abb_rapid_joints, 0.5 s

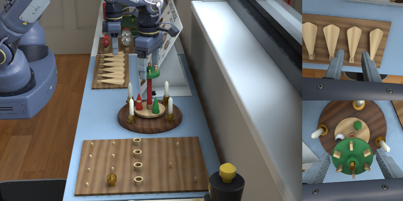R joints 5 39 22 90 -38 64 62, 508 -153 174, 0 0 -100, -47 -88 0, 80. L joints -17 28 -14 118 -22 38 22, 394 185 124, 0 0 -100, 0 -100 0, 30. Torso joints 506. Base. Camera 442 -1519 743, 5 90 -44, 100 -6 -1
T_ROB_R: MoveAbsJ [4.6,39.4,22.0,89.9,-38.0,63.8,61.7], vmax, fine, tool0;
T_ROB_R: g_MoveTo 79.7;
T_ROB_L: MoveAbsJ [-17.3,28.3,-14.2,117.9,-21.9,38.2,22.4], vmax, fine, tool0;
T_ROB_L: g_MoveTo 30.0;
Set_torso [505.8];
Set_base [0.0,0.0,0.0];

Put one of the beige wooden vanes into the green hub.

T_ROB_R: MoveAbsJ [4.4,38.0,22.4,89.4,-37.0,65.6,61.0], vmax, fine, tool0;
T_ROB_R: g_MoveTo 84.2;
T_ROB_L: MoveAbsJ [-19.0,29.3,-14.6,120.1,-22.5,35.7,24.9], vmax, fine, tool0;
Set_base [0.0,-0.2,0.0];
